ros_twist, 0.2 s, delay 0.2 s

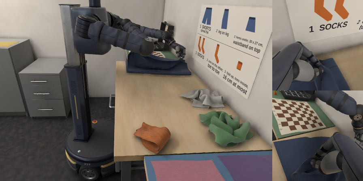R 280 166 307, -9 19 -98, 65 76 9, 0, tips 16 36 124, 17 50 125, 7 45 63, -10 43 56, -22 42 51. L 644 177 246, 10 -62 -78, -99 -16 0, 0, tips 16 -41 124, 17 -56 125, 6 -45 62, -10 -43 56, -22 -42 51. Base. Camera 437 -1189 624, -8 89 -45, 99 11 4

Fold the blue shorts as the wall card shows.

right_twist: {linear: {x: -0.015, y: 0.065, z: -0.100}, angular: {x: -0.08, y: 0.01, z: -0.20}}
right_gripper: {position: 0.000}
right_thumb: {thumb_x: 0.000, thumb_y: 0.000, thumb_z: 0.000}
right_index: {index_x: 0.000, index_y: 0.000, index_z: 0.000}
right_middle: {middle_x: 0.000, middle_y: 0.000, middle_z: 0.000}
right_ring: {ring_x: 0.000, ring_y: 0.000, ring_z: 0.000}
right_little: {little_x: 0.000, little_y: 0.000, little_z: 0.000}
left_twist: {linear: {x: -0.009, y: 0.042, z: -0.057}, angular: {x: -0.16, y: -0.02, z: 0.00}}
left_gripper: {position: 0.000}
left_thumb: {thumb_x: 0.000, thumb_y: 0.000, thumb_z: 0.000}
left_index: {index_x: 0.000, index_y: 0.000, index_z: 0.000}
left_middle: {middle_x: 0.000, middle_y: 0.000, middle_z: 0.000}
left_ring: {ring_x: 0.000, ring_y: 0.000, ring_z: 0.000}
left_little: {little_x: 0.000, little_y: 0.000, little_z: 0.000}
cmd_vel: {linear: {x: 0.000, y: 0.000}, angular: {z: 0.00}}
